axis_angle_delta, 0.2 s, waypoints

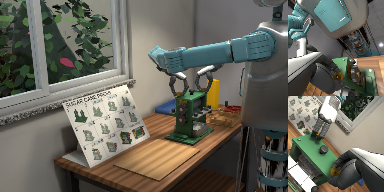R 396 -70 236, -1 1 -100, 99 11 -1, 22, tips 17 29 124, 22 65 125, 4 67 125. L 460 80 236, -1 0 -100, 73 68 0, 22, tips 17 -29 123, 22 -65 125, 3 -66 125. Base. Camera -342 1433 647, 58 -77 -26, -80 -60 -2

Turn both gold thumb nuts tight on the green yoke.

right position: 0.0 -0.4 0.0; rotation: -0.07 -0.06 -1.00 11.0; gripper: 2.3; thumb: -0.1 -0.1 0.0; index: 0.0 0.1 0.0; middle: 0.0 0.2 0.0
left position: 0.2 -0.2 0.1; rotation: -0.04 -0.03 -1.00 10.5; gripper: 2.3; thumb: 0.0 0.2 0.0; index: 0.0 -0.1 0.0; middle: 0.1 -0.1 0.0
base: 0.0 0.0 0.0
